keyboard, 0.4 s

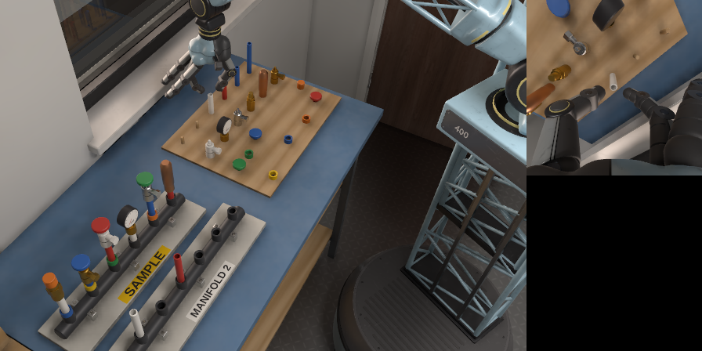R -130 1038 1247, -5 100 -1, -96 -5 -27, 30, tips 0 -28 176, 30 123 159, 0 26 178, -30 125 157. Base. Camera 1154, 2 75 66, 100 -2 0

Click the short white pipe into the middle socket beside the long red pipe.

> f8 s1
